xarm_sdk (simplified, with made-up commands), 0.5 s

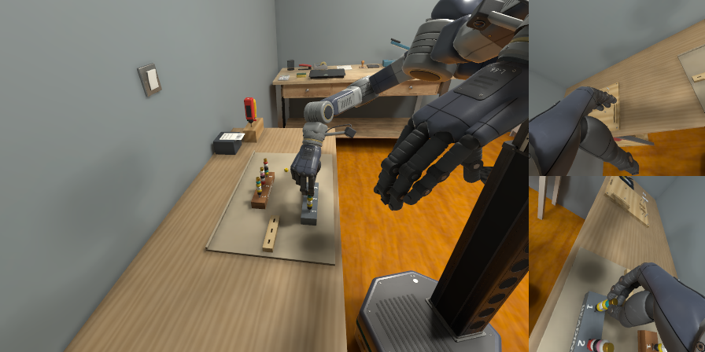R 469 -155 922, 0 -1 -100, 58 81 -1, 3, tips 14 37 124, 24 55 126, 6 55 124, -9 40 59, -21 40 53. L 442 229 1207, 0 0 -100, -100 0 0, 96, tips 15 12 123, 21 -106 124, 4 -106 125, -13 -107 122, -28 -104 102. Base. Camera 669 457 1402, -9 -83 -55, -98 15 -8
right.set_servo_cartesian([468.9, -154.5, 921.8, -179.7, 0.3, 144.3])
right.set_gripper_position(29)
right.move_thumb(14.0, 36.8, 124.4)
right.move_index(23.9, 55.4, 125.8)
right.move_middle(5.6, 54.8, 124.4)
right.move_ring(-9.4, 40.1, 58.6)
right.move_little(-21.0, 39.7, 53.2)
left.set_servo_cartesian([442.2, 229.1, 1206.9, 179.9, 0.1, -90.0])
left.set_gripper_position(850)
left.move_thumb(15.1, 12.0, 123.1)
left.move_index(21.1, -105.7, 124.2)
left.move_middle(4.0, -106.2, 125.3)
left.move_ring(-12.5, -106.9, 121.5)
left.move_little(-28.1, -104.4, 102.2)
base.move(0.0, 0.0, 0.0)

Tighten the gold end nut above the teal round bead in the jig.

right.set_servo_cartesian([468.2, -152.2, 922.2, -180.1, 0.1, 86.4])
right.set_gripper_position(0)
right.move_thumb(16.5, 48.7, 120.6)
right.move_index(21.9, 48.3, 123.1)
right.move_middle(5.5, 50.7, 122.4)
right.move_ring(-10.4, 41.6, 56.7)
right.move_little(-20.8, 40.3, 52.4)
left.set_servo_cartesian([442.5, 229.3, 1206.8, 179.8, 0.1, -90.0])
